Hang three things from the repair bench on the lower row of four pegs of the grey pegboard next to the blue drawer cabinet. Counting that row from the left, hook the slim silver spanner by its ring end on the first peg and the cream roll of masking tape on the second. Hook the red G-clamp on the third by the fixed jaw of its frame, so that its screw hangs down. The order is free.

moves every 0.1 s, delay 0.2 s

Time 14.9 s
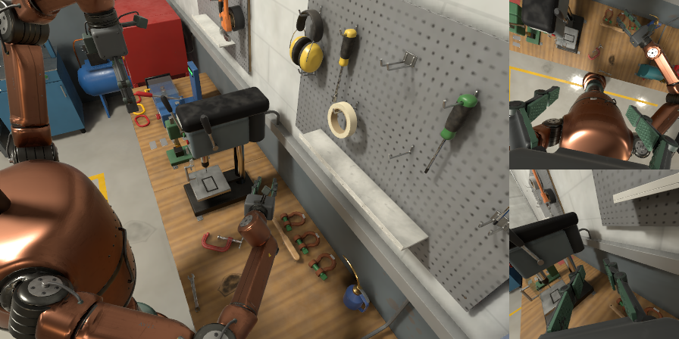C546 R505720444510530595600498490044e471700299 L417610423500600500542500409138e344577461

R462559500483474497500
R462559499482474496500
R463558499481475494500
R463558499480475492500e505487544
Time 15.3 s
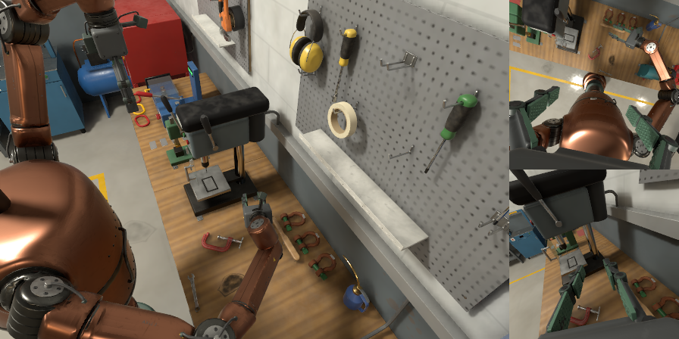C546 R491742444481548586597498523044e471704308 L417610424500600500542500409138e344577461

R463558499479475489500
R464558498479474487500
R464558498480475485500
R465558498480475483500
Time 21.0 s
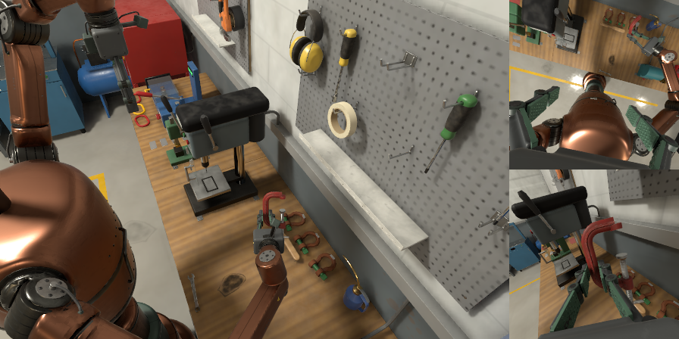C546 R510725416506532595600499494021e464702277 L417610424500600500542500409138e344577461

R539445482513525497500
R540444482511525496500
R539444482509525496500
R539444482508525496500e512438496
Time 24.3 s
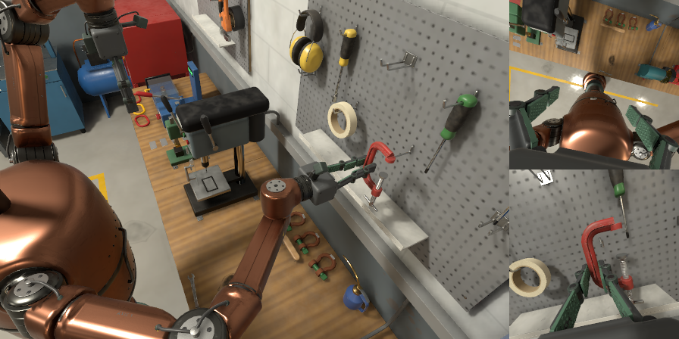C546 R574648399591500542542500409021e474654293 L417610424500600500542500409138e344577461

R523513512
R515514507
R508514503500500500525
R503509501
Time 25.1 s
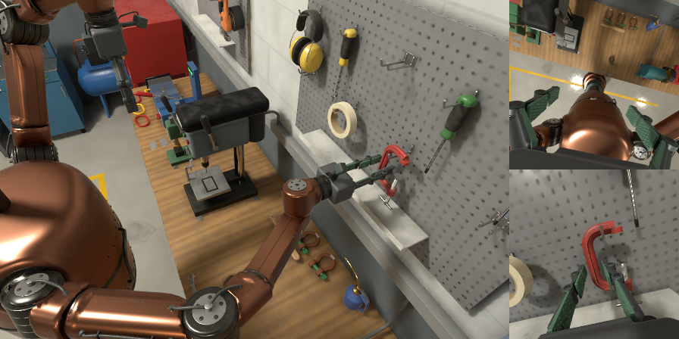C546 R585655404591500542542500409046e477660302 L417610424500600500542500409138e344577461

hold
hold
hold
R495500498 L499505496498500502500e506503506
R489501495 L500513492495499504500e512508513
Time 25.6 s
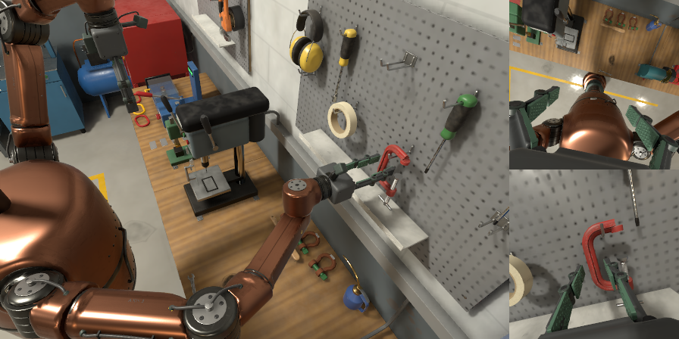C546 R585655404591500542542500409046e477660302 L417610424500600500542500409138e344577461

R479503490 L501528487489498509500e518513520
R470504485 L502542482483496514500e522517524
R460506481 L503557479476495519500e525523531
R455506479 L504566478471495521500e527531538
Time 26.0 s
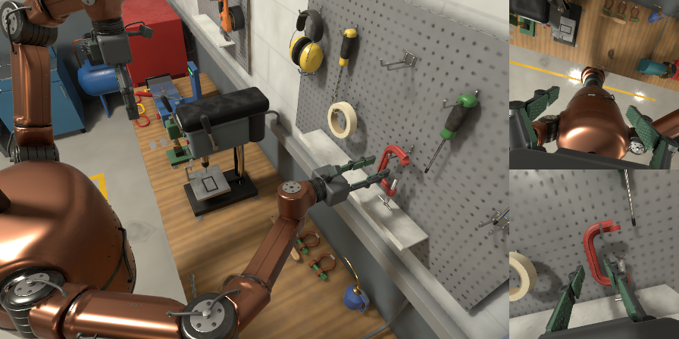C546 R577656400591500542542500409046e476659296 L417620418488598486545493411138e350580466

R454506479 L505571481468494520500e527539545
R459505482 L506573484466492519500e524546549
R469504487 L507573487466490516500e520550550
R479502491 L508574488467488514460e516554548
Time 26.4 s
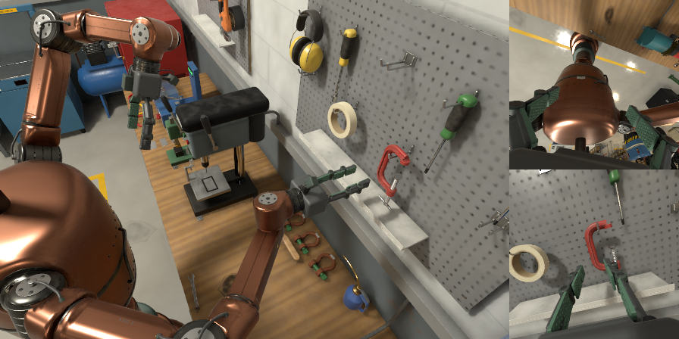C546 R561659393591500542542500409046e472658284 L419645411468581450555473421138e359592480

R489500496 L509574487470485510460e512555544
L510575486474482508460
L511575484479480506460e505563541
L511575483483479504460e504563536
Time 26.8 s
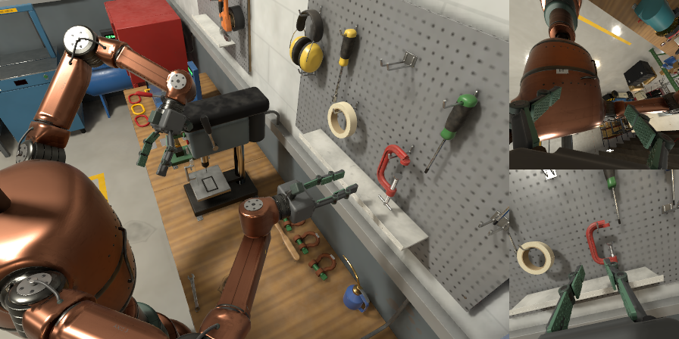C546 R558659392591500542542500409046e471657280 L422668407469556423570459441125e365611496

R499500500 L511574483488478503460e503557528
L511575482493478502460e501554524
L511576482499478503460e504555519
L510576482503478503460e505549514
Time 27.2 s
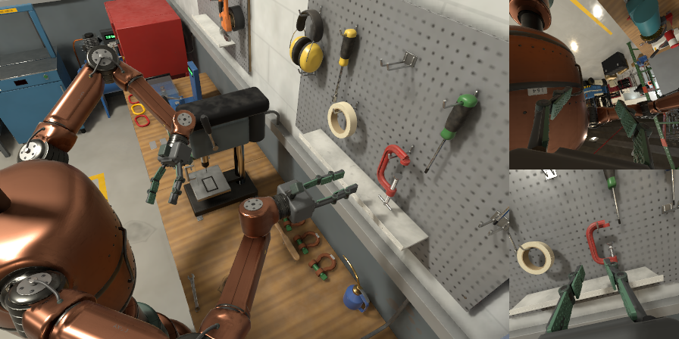C546 R557659392591500542542500409046e471657280 L426694401487540410583455468089e367632506

L510576484507479504462
L509577485511480504500
L508577487514482505500
L507577488517483506500
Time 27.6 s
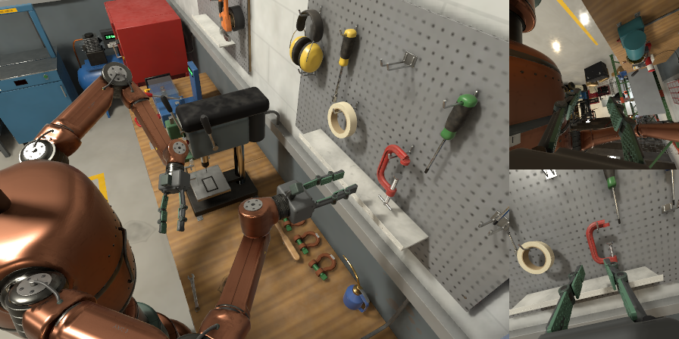C546 R557659392591500542542500409046e471657280 L430721395507546411591461487053e371649510

L506578490520484507500
L506578491522484508500
L506579493524485508500e558509461
L506578495525485509500e563507451
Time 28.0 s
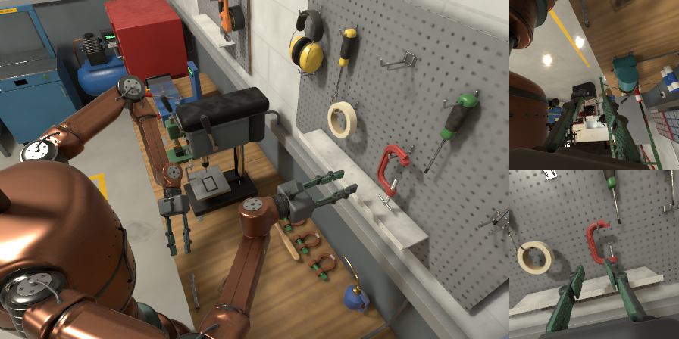C546 R557659392591500542542500409046e471657280 L432749391518564426596471498042e384657504

L505578496527486511500e568505437
L505577497529486512500e570504422
L503574496529486513500
L502570495529486513500
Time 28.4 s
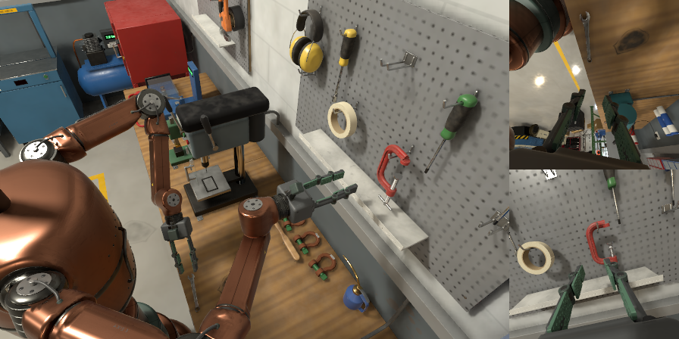C546 R557659392591500542542500409046e471657280 L434780389518588456598484509042e406661485

L501563493526486513500
L499556492523486513500e537503389
L498546491519487511500e522510408
L497535491515489509500e512514429
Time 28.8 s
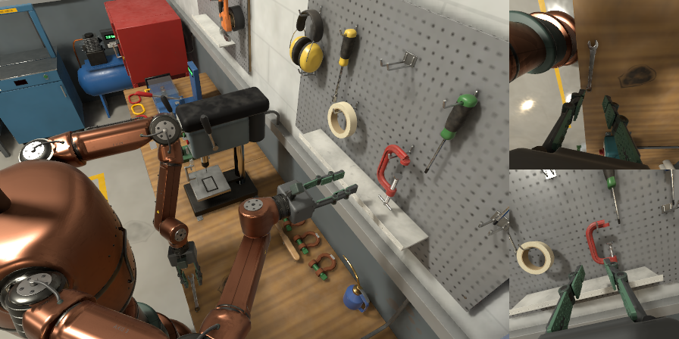C546 R558659392591500542542500409046e471657280 L435800387509598484598494521042e425662448

L496524492510492506500e505516456
L497514495506495504500e502512474
Le501506488
hold
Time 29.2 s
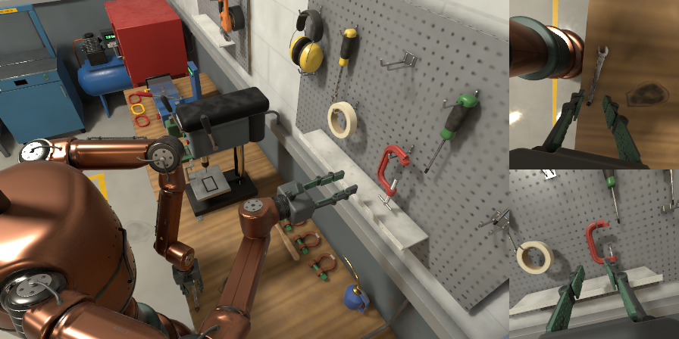C546 R558659391591500542542500409046e471657280 L434811384501600499595500531042e428667429

L499500500
hold
hold
hold
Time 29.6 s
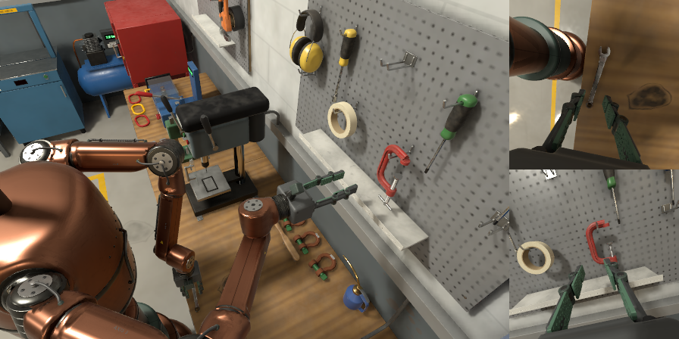C546 R557659392591500542542500409046e471658280 L433811384500600500595500531042e428667428

L499505501
L499512502
L498522503
L498529503e498532507
L498530502500500500500e496537513
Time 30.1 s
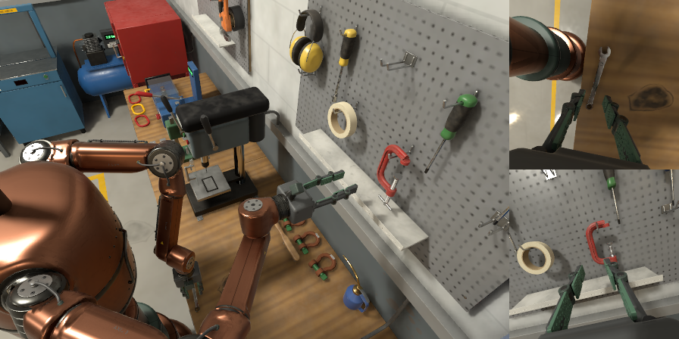C546 R557659392591500542542500409046e471658280 L433816384500600500595500532042e428671428

L498525502500500500460e496532512
L499516502500500500460e497520507
L499509501500500500460
L500503500500500499461
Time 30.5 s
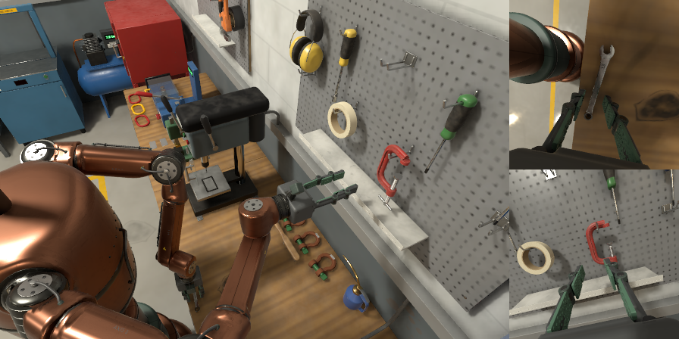C546 R557659392591500542542500409046e471658280 L433824385500600500595500531039e427681431

hold
L499501500500500500500
L500500500
hold
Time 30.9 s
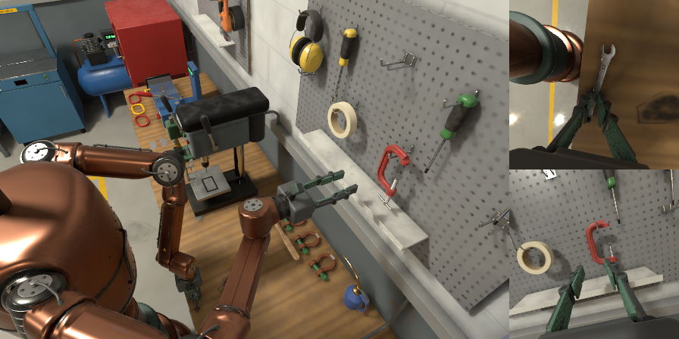C546 R557659392591500542542500409046e471658280 L433825385500600500595500531013e426682432

hold
L500494500
L500485500
L501469502500498500500
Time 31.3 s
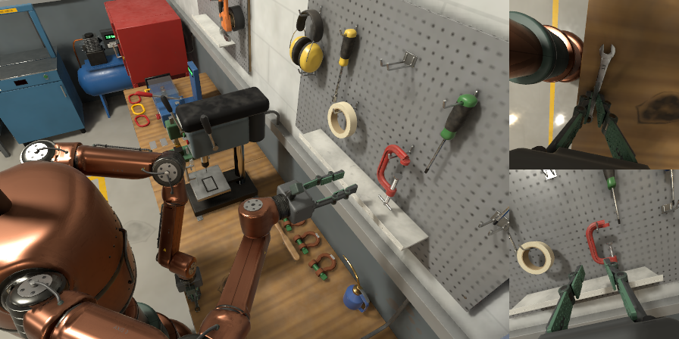C546 R557659392591500542542500409046e471658280 L433825385500600500595500531013e426682432

R499499500 L503456504499496499500
L508445511498491499500
L513440518497486498500
L520439528495478497500
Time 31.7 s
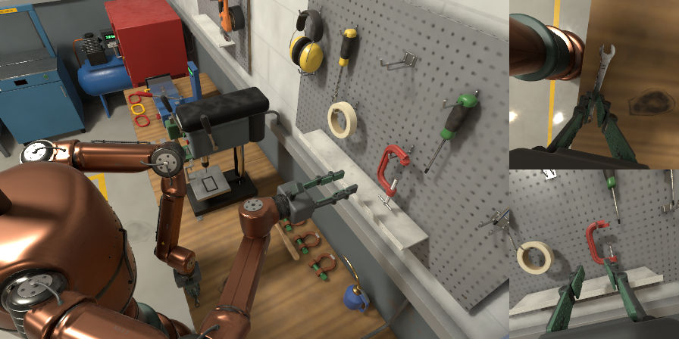C546 R557659391591500542542500409046e471658280 L434811386501600499593499536012e427670436

L525440534493473496500
L529442539493470496500
L530443540493470495500e472463559
L531443540494470494500e469465554
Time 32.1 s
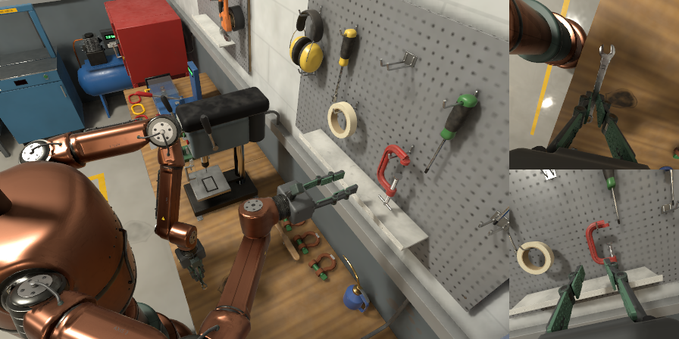C546 R557659392591500542542500409046e470658280 L444787399508599492576499566012e422653454

L530443539494471493500e467468548
L531443539495473492500
L530444540496474492500
L531443540496475492500
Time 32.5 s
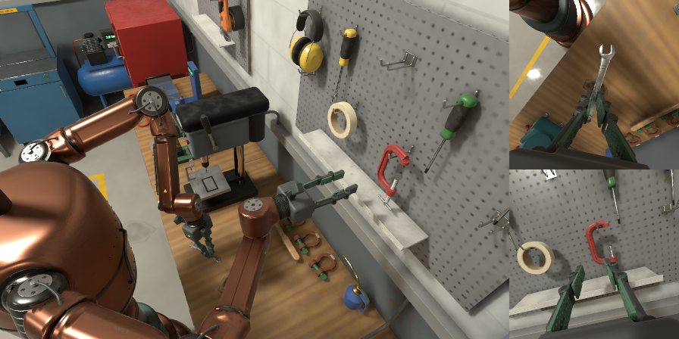C546 R557659392591500542542500409046e470658280 L453770411519598490552499586012e411641472

L530443540497476492500
L531443540498478491500
L530443540498479491500
L530443540499479491500
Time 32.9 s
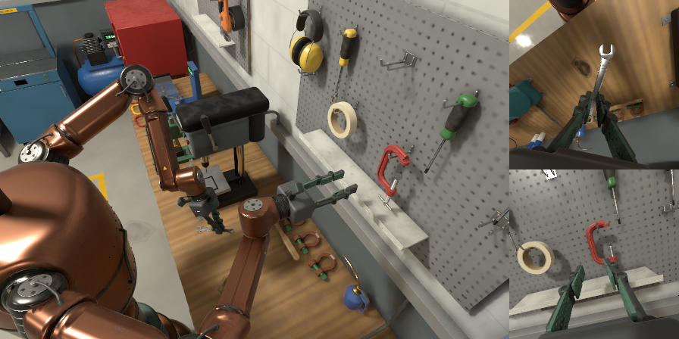C546 R557659392591500542542500409046e471658280 L464749425531595493524500597012e399629482

L530443540499480491500
L531442540500482491500
L531442540501483491500
L530443540501484491500e481478499
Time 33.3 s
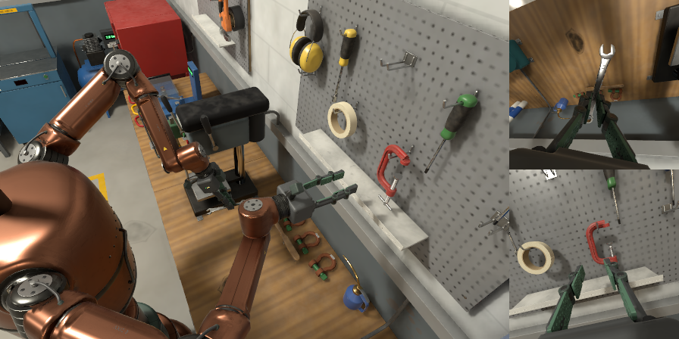C546 R557659392591500542542500409046e471658280 L475729439542591500500500600013e388621486

L530443540502485491500e483479497
L530442540502486491500e485482497
L530442540502487491500e487485497
L530442540503488490500e490487497
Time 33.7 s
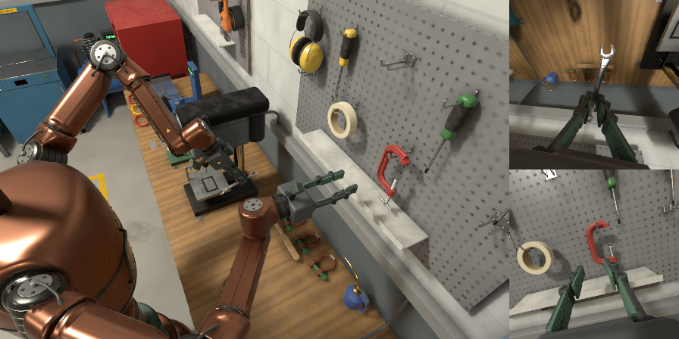C546 R557659392591500542542500409046e471658280 L486709454551586510481500598013e382613486

L530442541503490490500e492488496
L530442540503491491500
L530442540503492491500
L530442540504493491500
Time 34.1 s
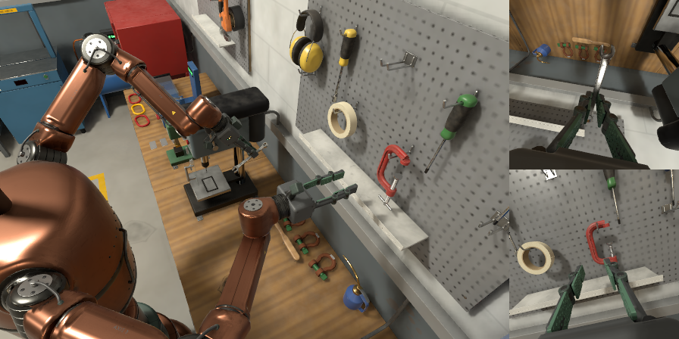C546 R557659392591500542542500409046e471658280 L497689468558579519469500595013e379609485

L530442540504494491500e502495493
L530443540504495491500e504496492
L530443539504496491500e506497492
L528447535504497492500
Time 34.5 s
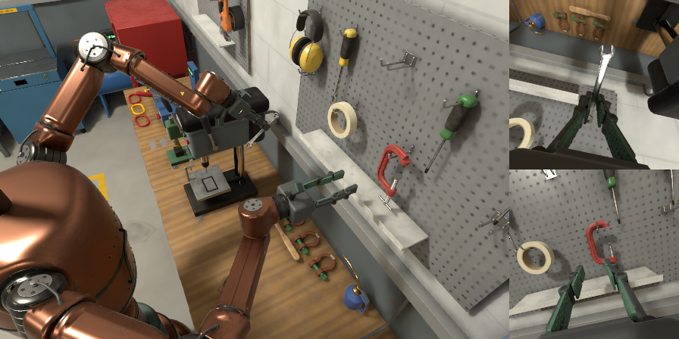C546 R557659392591500542542500409046e471658280 L508669482564572527462500592013e379607483

L527451531
L524460524501498498500
L523466518500499500500
L520473512500499502500
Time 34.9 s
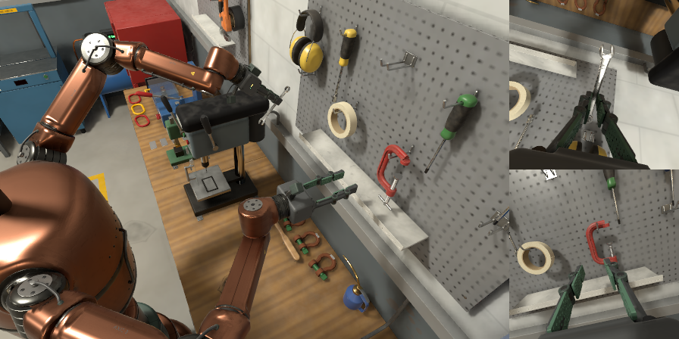C546 R557659392591500542542500409046e471658280 L518651494568567530459500591012e384608480

L518477510500499502500
L515483507499499502500
L512488506
L508493504500500500500
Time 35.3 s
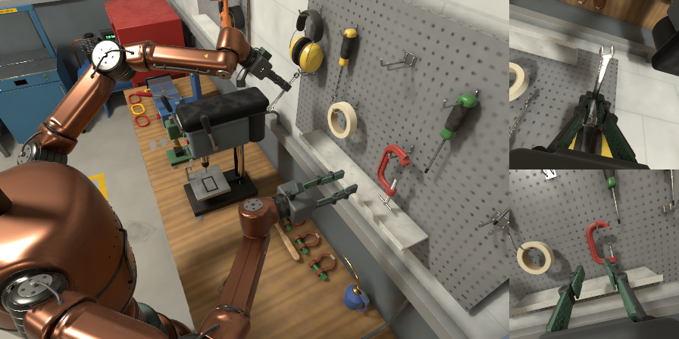C546 R557659392591500542542500409046e471658280 L525643497565569530458500591012e393612474

L505496503
L502497501
hold
hold
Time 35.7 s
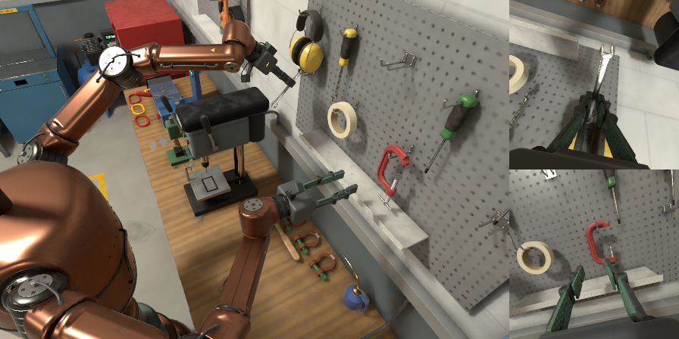C546 R557659392591500542542500409046e471658280 L528641499565569530458500591012e397614471

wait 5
L499499500
hold
hold
L499500501
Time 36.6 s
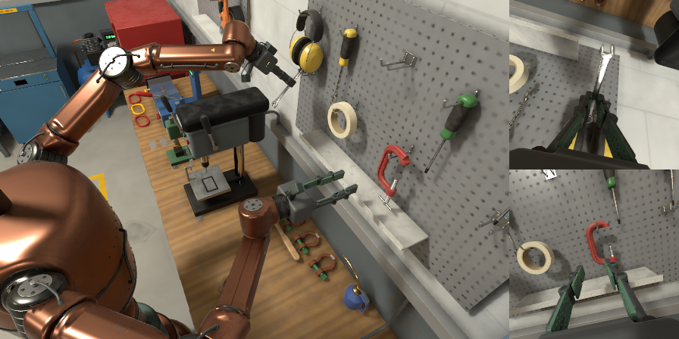C546 R557659392591500542542500409046e471658280 L528641499565569530458500591012e397614471

L499501502
L501503502
L503505502
L504506502501500498500e500500500
L504507503502500497500
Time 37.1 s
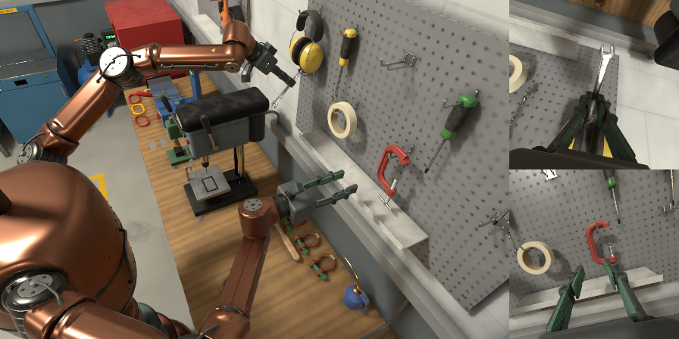C546 R557659392591500542542500409046e471658280 L528642499565569530458500591012e397615471

L504507503503500495500
L503507502503500493500
L504507502504500491500
L504507502504500489500
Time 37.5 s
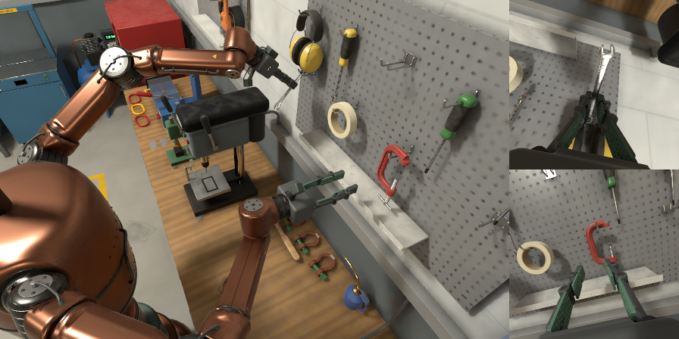C546 R557659392591500542542500409046e471658280 L530645500569565533458499591012e396614473

L505508503505501489500
L505508504505501488500
L507508505506501487500
L508508506506500485500
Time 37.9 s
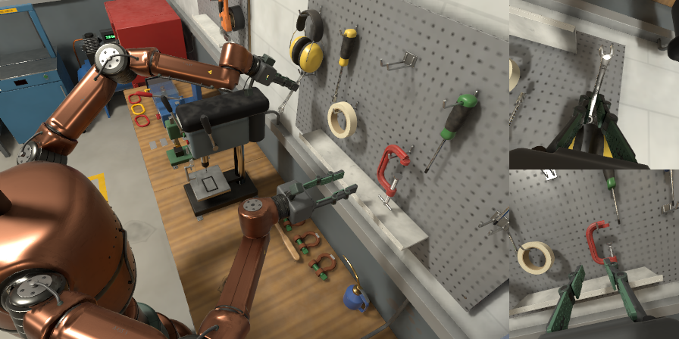C546 R557659391591500542542500409046e470658280 L532647501577553536458499591013e391613477

L509508505507501484500e496518520
L509507504507501483500
L510506504508501482500
L511506505508501480500
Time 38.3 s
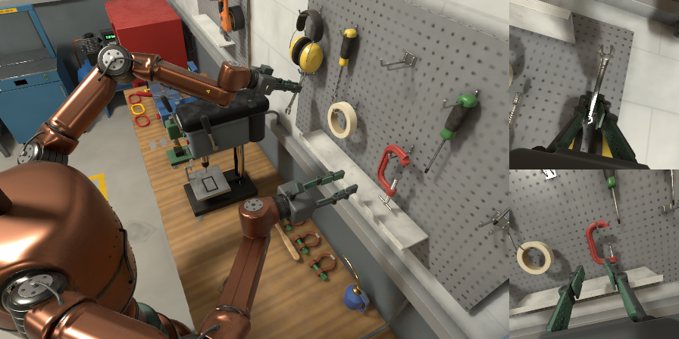C546 R557659392591500542542500409046e471658280 L535650503586532540458500591013e390619484

L513506506509501480500
L513506507509501480533
L510504506507501484500
L506502504505500489500
